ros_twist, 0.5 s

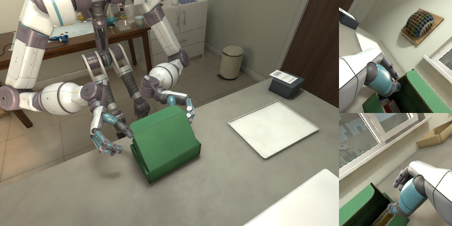R 652 -218 894, 80 43 -42, 51 -86 8, 50, tips 21 23 153, 30 93 154, 6 92 154. L 705 21 891, 88 -41 -25, -44 -89 -8, 0, tips 22 -46 153, 30 -67 154, 5 -64 154. Base. Camera 1101 -300 1420, -61 39 -69, 58 82 -5

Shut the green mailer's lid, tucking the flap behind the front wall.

right_twist: {linear: {x: -0.010, y: -0.061, z: 0.036}, angular: {x: -0.25, y: 0.49, z: 0.43}}
right_gripper: {position: 0.051}
right_thumb: {thumb_x: 0.000, thumb_y: 0.000, thumb_z: 0.000}
right_index: {index_x: 0.000, index_y: 0.000, index_z: 0.000}
right_middle: {middle_x: 0.000, middle_y: 0.000, middle_z: 0.000}
left_twist: {linear: {x: 0.000, y: 0.001, z: -0.001}, angular: {x: 0.00, y: 0.00, z: 0.00}}
left_gripper: {position: 0.000}
left_thumb: {thumb_x: 0.000, thumb_y: 0.000, thumb_z: 0.000}
left_index: {index_x: 0.000, index_y: 0.000, index_z: 0.000}
left_middle: {middle_x: 0.000, middle_y: 0.000, middle_z: 0.000}
cmd_vel: {linear: {x: 0.000, y: 0.000}, angular: {z: 0.000}}
